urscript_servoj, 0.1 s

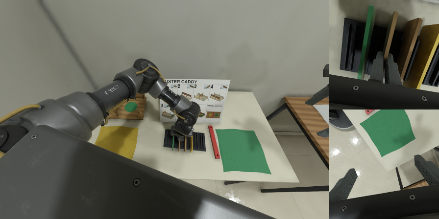R joints 140 43 -131 115 -72 30 -115, 461 -345 440, 0 0 -100, 100 -1 0, 110. L joints 76 -1 -119 96 -67 -27 22, 429 41 58, 19 5 -98, 24 -97 0, 5. Torso joints 918. Head 20 55. Camera 118 24 753, 54 20 -82, 34 -94 0
servoj([2.4386, 0.7469, -2.2897, 2.0147, -1.2534, 0.5151, -2.0120]) # right
rq_move(0) # right
servoj([1.3310, -0.0180, -2.0853, 1.6739, -1.1627, -0.4771, 0.3846]) # left
rq_move(244) # left
set_torso([0.918])
set_head([0.3499, 0.9579])

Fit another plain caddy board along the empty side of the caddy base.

servoj([2.4390, 0.7476, -2.2897, 2.0159, -1.2533, 0.5148, -2.0115]) # right
servoj([1.3523, -0.0151, -2.0701, 1.7037, -1.1864, -0.4661, 0.4096]) # left
rq_move(255) # left
